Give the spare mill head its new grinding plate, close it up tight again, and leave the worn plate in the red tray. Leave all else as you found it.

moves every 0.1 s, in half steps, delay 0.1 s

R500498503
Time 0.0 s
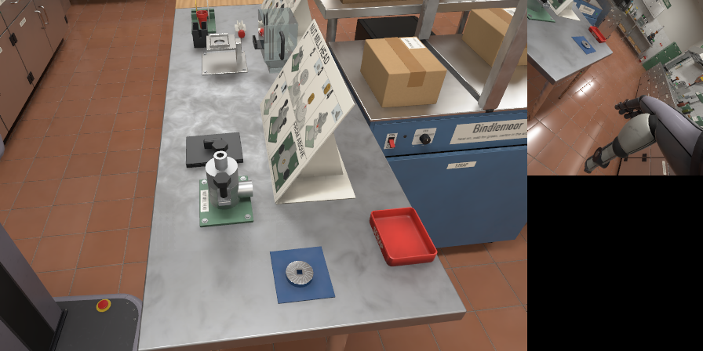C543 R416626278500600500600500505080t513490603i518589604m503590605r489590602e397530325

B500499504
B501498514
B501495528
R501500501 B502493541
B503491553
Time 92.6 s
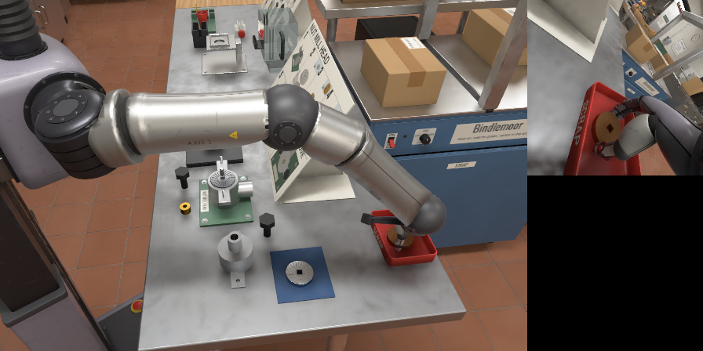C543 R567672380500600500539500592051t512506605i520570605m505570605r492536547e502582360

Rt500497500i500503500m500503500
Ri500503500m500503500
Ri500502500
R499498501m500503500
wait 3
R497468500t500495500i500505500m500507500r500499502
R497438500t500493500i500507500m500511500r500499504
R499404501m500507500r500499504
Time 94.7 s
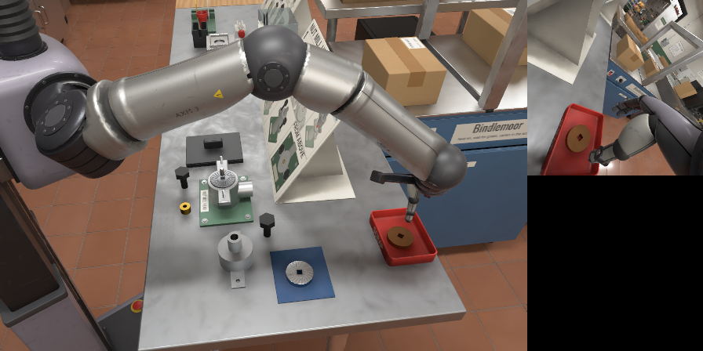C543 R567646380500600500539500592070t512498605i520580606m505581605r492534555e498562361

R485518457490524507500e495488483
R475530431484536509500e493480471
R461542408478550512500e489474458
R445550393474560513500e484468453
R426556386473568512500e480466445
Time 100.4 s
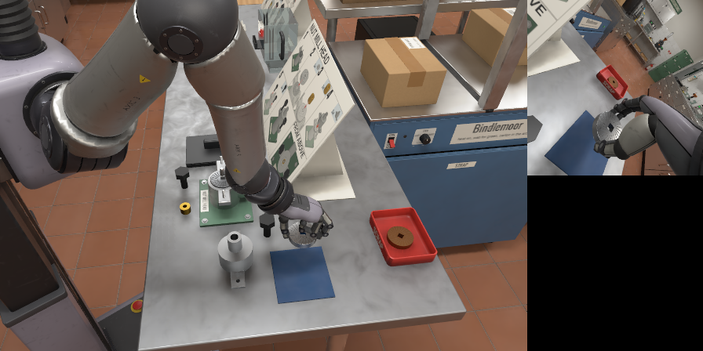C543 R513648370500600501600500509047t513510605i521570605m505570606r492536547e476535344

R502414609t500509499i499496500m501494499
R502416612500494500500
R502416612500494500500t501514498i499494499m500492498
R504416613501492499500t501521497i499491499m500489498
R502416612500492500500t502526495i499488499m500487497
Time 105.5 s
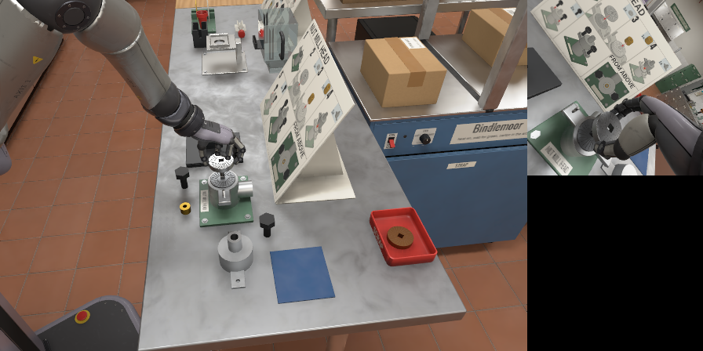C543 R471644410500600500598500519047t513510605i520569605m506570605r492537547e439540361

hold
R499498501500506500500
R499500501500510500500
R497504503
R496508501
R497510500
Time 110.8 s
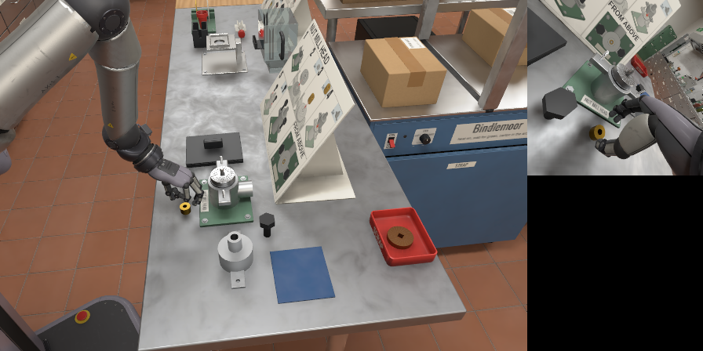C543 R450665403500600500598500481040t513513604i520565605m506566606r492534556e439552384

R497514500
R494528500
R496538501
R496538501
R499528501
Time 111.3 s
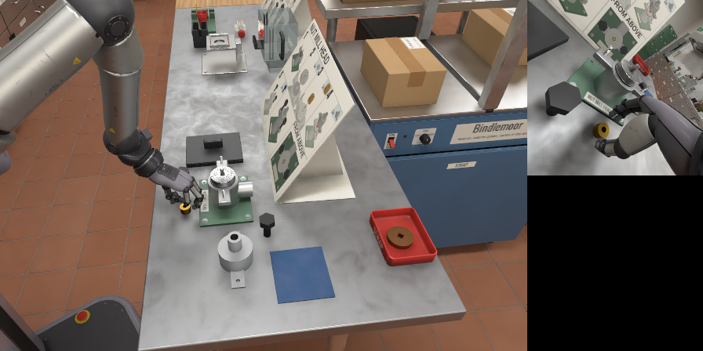C543 R449669403500600500598500481040t513513604i520565605m506566606r492534556e440557386

hold
hold
Rt500504500i500496500m500495499
Rt500512500i500488500m500487499
Ri500488500m500487500
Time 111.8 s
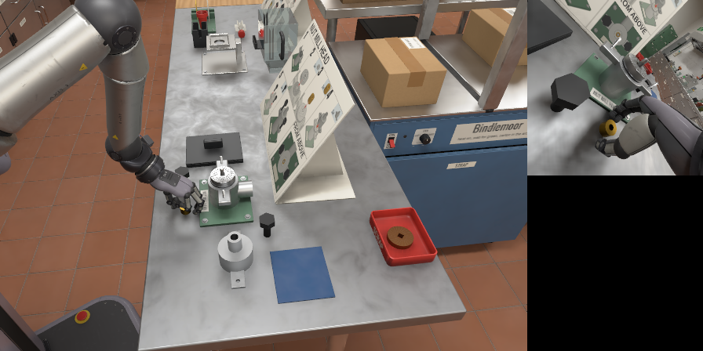C543 R449672403500600500598500481038t513514604i520564605m506565606r492534556e440559387

Rt500503500i500497500m500498500
Rt500505499i499498499m500498499r500500499
Rt500506498i499498499m499498498r500500497
Rt500507498i500496499m499496499
Rt500505499
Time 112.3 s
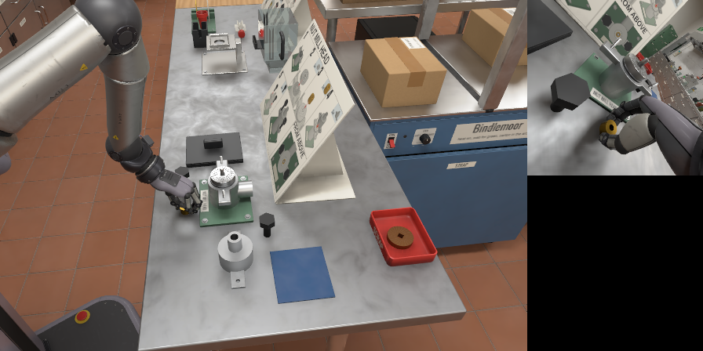C543 R449672403500600500598500481018t513524604i519555605m505555605r492534554e440559387

Rr500500498
Rr500500498
Rt500505499r500500498
hold
Rt500506499m500496499r500500498
R497484500
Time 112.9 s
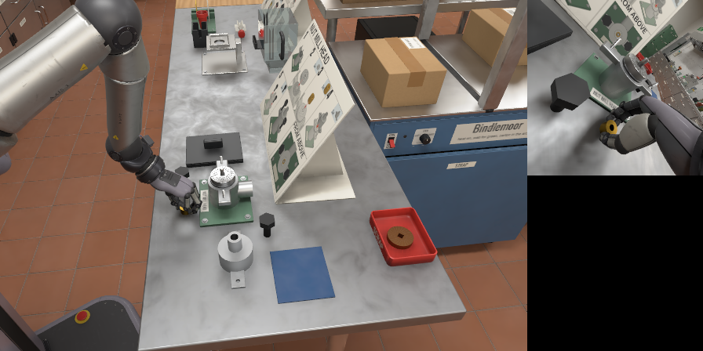C543 R449672403500600500598500481017t513524604i520554605m505555605r492534550e441559387

R497456500
R499422501
R499390501i499497500r500501499
R510372505
R529368511
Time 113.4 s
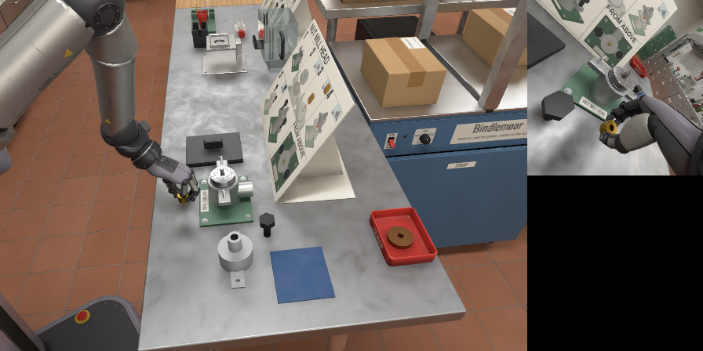C543 R449660403500600500598500481017t513524604i520553605m505555605r492534549e438550383

R558386522
R586414532499500501500
R602446537
R600470535
R577494527
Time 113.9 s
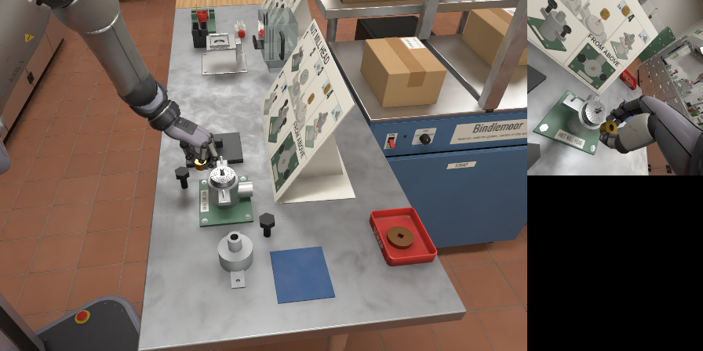C543 R463641408499600500598500481017t513524604i520553605m505555605r492535548e432536369

R546518518
R518530508
hold
hold
hold
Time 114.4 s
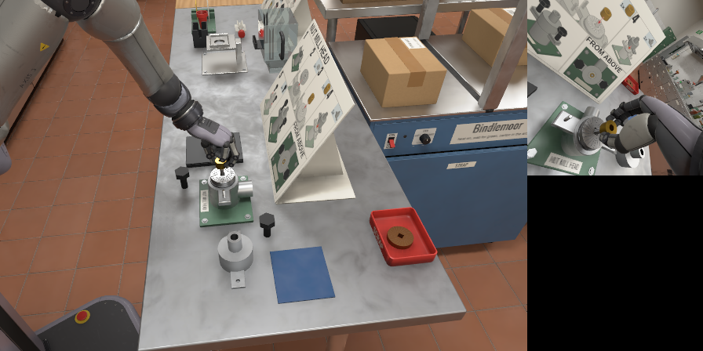C543 R471645410499600500598500481017t513524604i520553605m505555605r492535548e436540371

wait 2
R499500501
R500502503
R500506503
R499510501
R497512500
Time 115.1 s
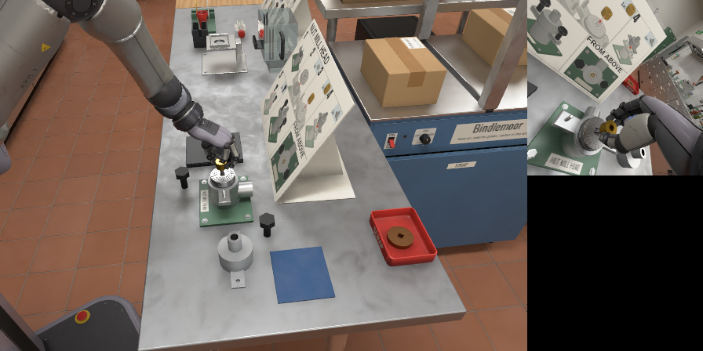C543 R471645411500600500598500481017t513524604i520553605m505555605r492535548e436541371

R497514500
R497514500
R499514501
R499512501
R499514501
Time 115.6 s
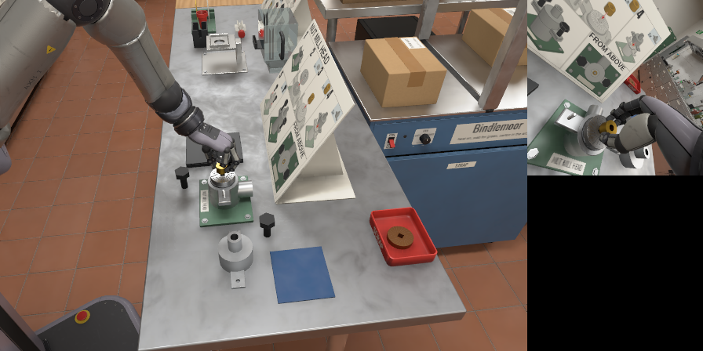C543 R471648411500600500598500481017t513524604i520553605m505555605r492535548e438543373

R497514500
R497512500
hold
hold
hold
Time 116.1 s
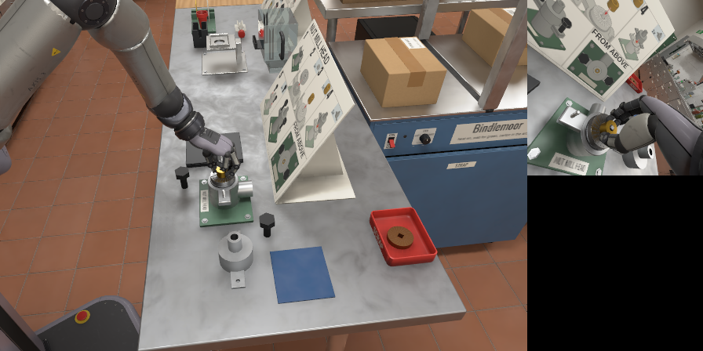C543 R471651411500600500598500481017t513524604i520553605m505554605r492535548e438544374

hold
Rt499505499m501497499r500501500
R499500501t500502500i500499500m500499500
Rt500499500i500501500m500501500r500499500
Rt500498500i500502500m499502500r500499500
Rt500497500i500503500m500503500
Rt500496500i500504500m500504500
Rt500497500i500505500r500500502
Rr500499504
Ri500502500r500499505
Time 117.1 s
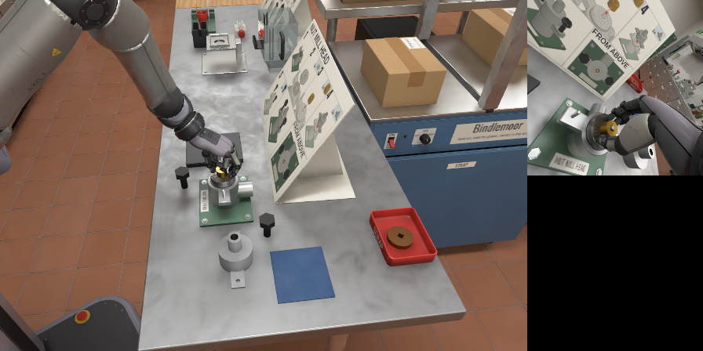C543 R471651411500600500598500481026t512520605i520558605m505559605r492535549e438545374

Rr500500504
Rt500498500i500502500m500502500r500500503
R497474500t500490500i500510500m500510500
R499444499t500482500i500518500m500518500
R500414492501498499500t500476500i500524500m500524500r500500501
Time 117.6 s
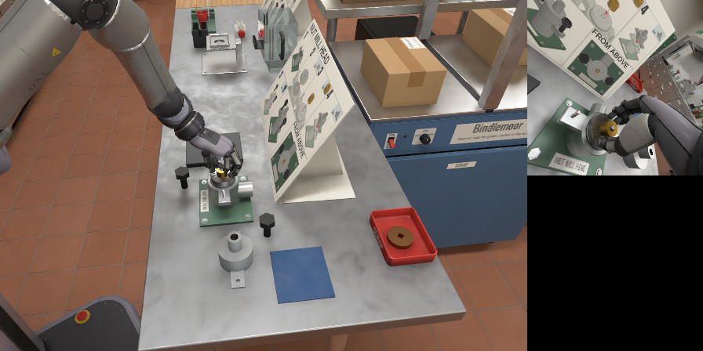C543 R471650411500600500598500481039t512514605i520566606m505566606r492534555e437543373

R502400479500496500500t501480499i500516500m500519500
R509428448500490500500i500509498
R516472414500484500500i500503499
R523514389500478500500
R525536377500474500500
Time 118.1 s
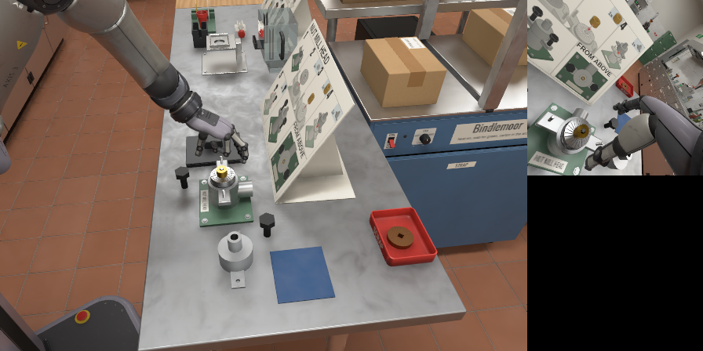C543 R473636404500600500599500486080t513491604i520585606m505588606r492534556e434535361

R524542375500472500500
R522542376500472500500e519526385
R519538388500476500500e513530387
R516536399499478501500e507532398
R512540424497484500500
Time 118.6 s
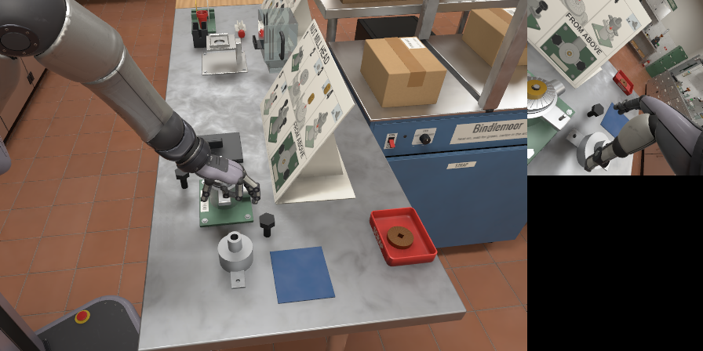C543 R478644379500600501600500504080t513491604i520586605m505588606r492534556e437538339

R506544451499488499500
R504536475
hold
hold
hold
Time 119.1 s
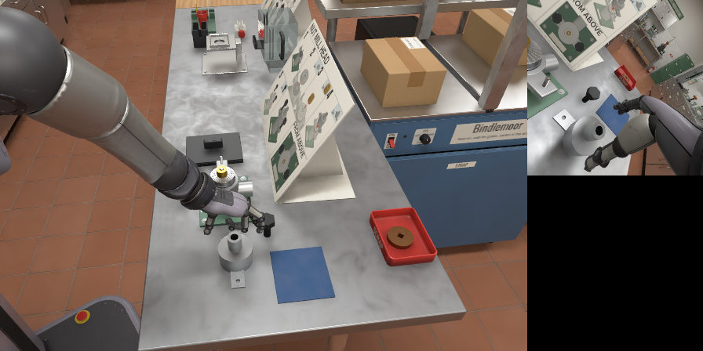C543 R480651368500600500599500512080t513491604i520586605m505588606r492534556e440545328

hold
R497518503500502500500
R498538504
R498560504
R500570503500502500500
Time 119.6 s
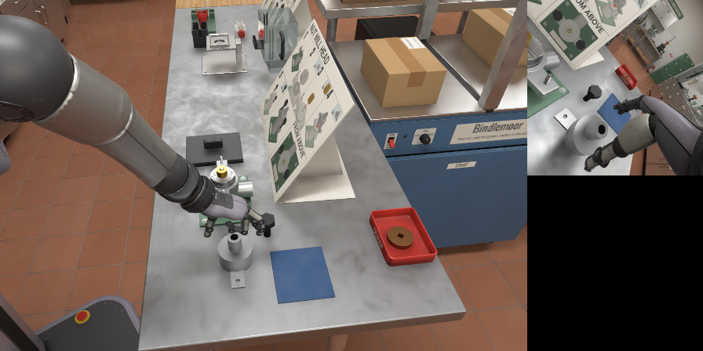C543 R480655369500600500599500511080t513491604i520586605m505588606r492534556e443549328

R499566501
R499554501
R499534501500500500500
hold
R499506501
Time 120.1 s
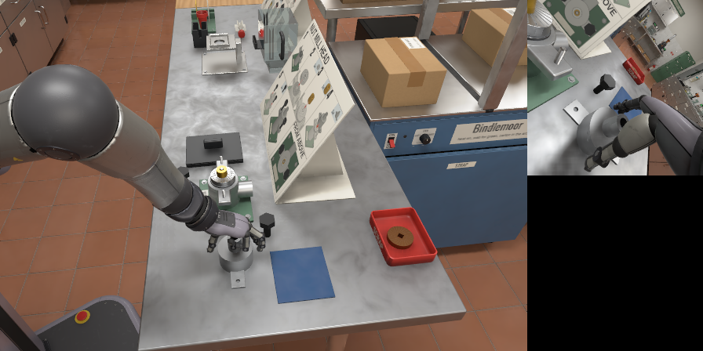C543 R480666369500600500599500511080t513491604i520586605m505588606r492534556e448558328

Rt500507501i500497500m500497500
Rt500513501i500489500m500489500
hold
Rt499504500m500491500
Rt499497500i500507500
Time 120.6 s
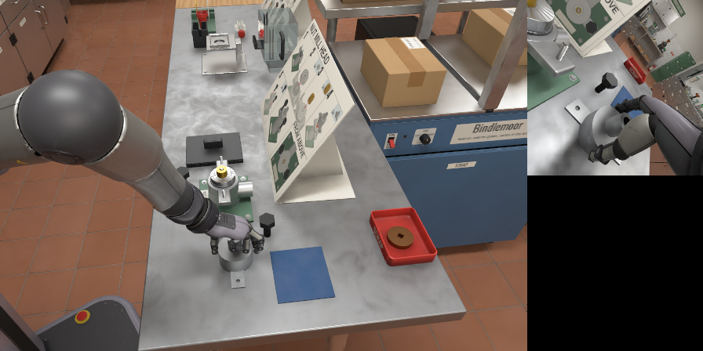C543 R480667369500600500599500511066t513500605i520578606m505579606r492534556e449559328

Rt500510501i500497501
Rt502530498i499487500m500489498r500500498
Rt503546491i498476498m500481496
Rt503547488i498477498m500477495r500500497
Ri498476498m500476495
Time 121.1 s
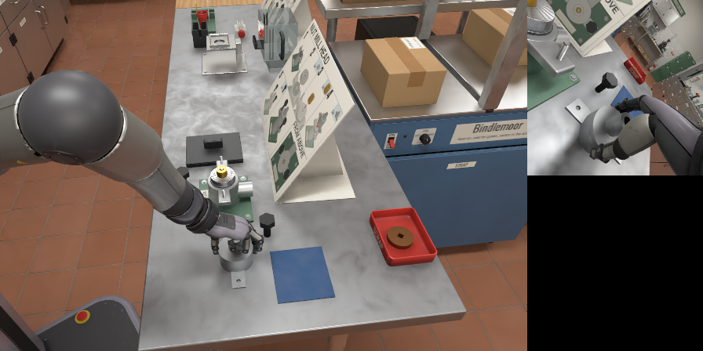C543 R480667369500600500599500511062t513503605i520578606m505578605r492534554e449559328

Rr500500498
Rt502542490i498478499m500477496r500500498
Rt502538492i499480499m500479496r500500498
Rt501534495i499482500m500483498r500500498
Rt501530496i499484500r500500498
R499484501t501526497i498487500m501485498r500500498e493490493
R499460501t501525497m501486498r500501498e480468493
R497428503t501525498e463438496
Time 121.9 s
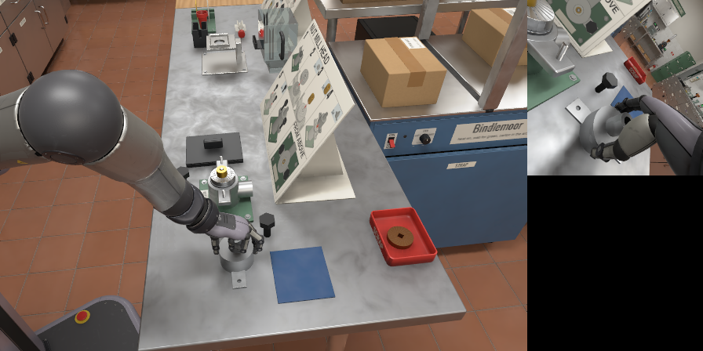C543 R480666369500600500599500511062t513503605i520578606m505578605r492534549e448559327

R497398503t501525498i499488500m500487499
R495378510t501524498i499489500m500488499r500501499
R493368520
R488376543t501526498i499488501m500487499
R483396573t501524499r500501500e426412585
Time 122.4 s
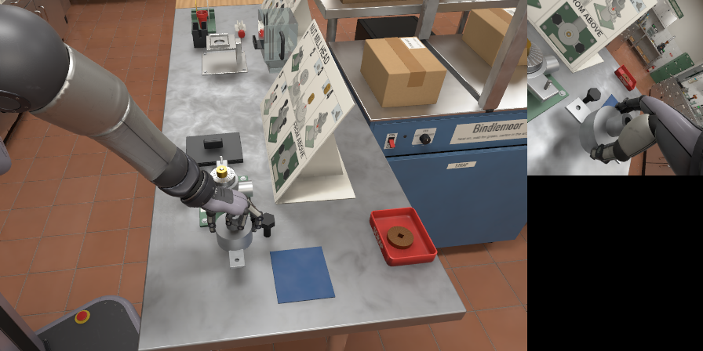C543 R480645371500600500599500511063t513502605i520578605m505578605r492536547e434537333

R477426602i499489501m500488499
R474460622t501525498i499488500m500487499
R469486629500498500500t502535495i498483500m500482498
R469500629t503540492i498480499m500479496
R471506619
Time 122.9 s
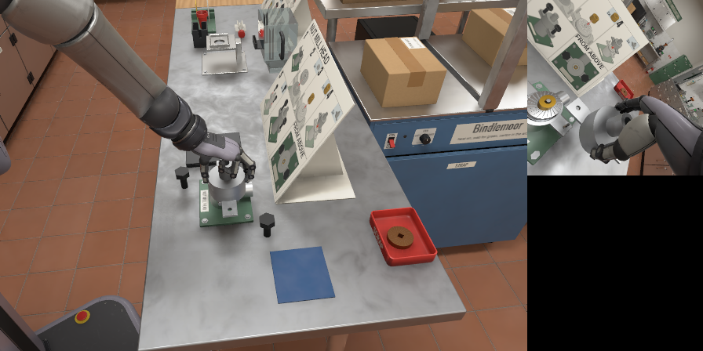C543 R476634392500600500599500511062t513502605i520577606m505577605r492536547e428530354

R474506605
R478512583t502538493i498481499m500481497
R483524556t502536494i498482500
R490526531
R494520514t502534494m501482497
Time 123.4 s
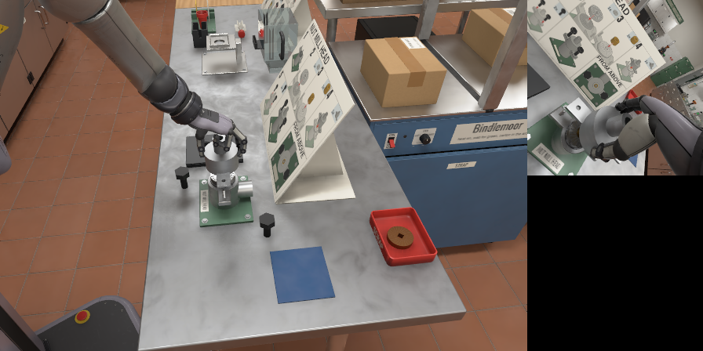C543 R472637409500600500599500511062t513503605i520577606m504577605r492536547e429533367

hold
Rt501535494
hold
Rt501532496i499484500m501484498
Rt501530496i499485500
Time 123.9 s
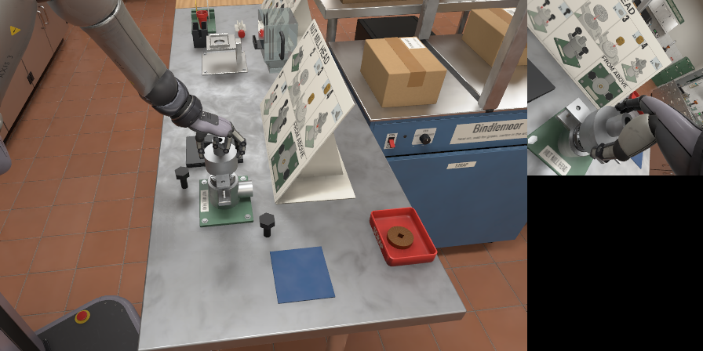C543 R471639410500600500599500512062t513503605i520577606m505577605r492536547e430534368

Rt501529497m500485498
Rt501528497i498486500
R499496499
Rt501532496i499484500m500484498
Rt501534495i499483500m501483498
hold
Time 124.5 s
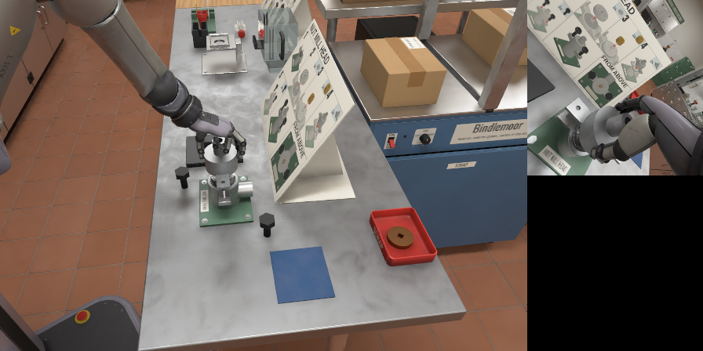C543 R471639410500600500599500512062t513503605i520577606m504577605r492536547e430534368

hold
hold
R496500501500502500500t502533496i498484500
R496502501500504500500t502532496
R496508501t503533495
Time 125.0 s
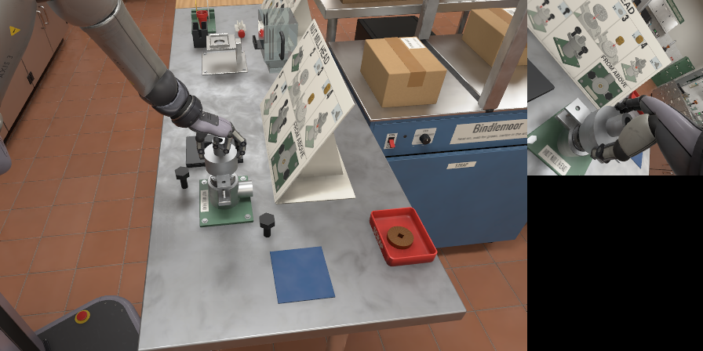C543 R471639410500600500599500511062t512503605i521577606m505578605r492536547e430534368

R497510500t503535494i498483499m500482497
R497512500
R497512500t503534495
R499512501t502531496i498484500m500484498
R499514501t502528497i498486500m500485498
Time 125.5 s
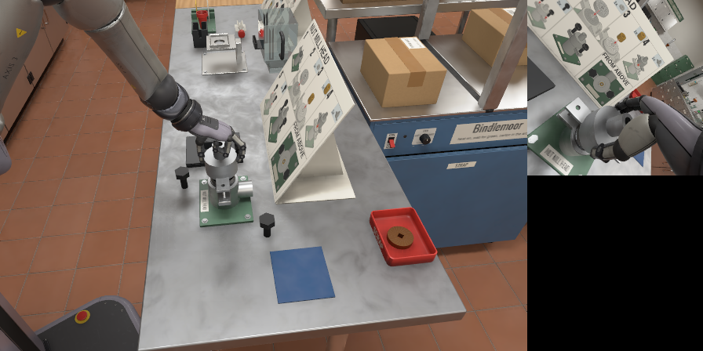C543 R471642410500600500600500510062t513503605i521577605m505578605r492536547e431535369

R499514501t502525498i498487501m500487499
R497514500i498488501
R497512500t501524498
R497512500t501531496i498484500m500484498
R497512500t501536494i498481499m500481497
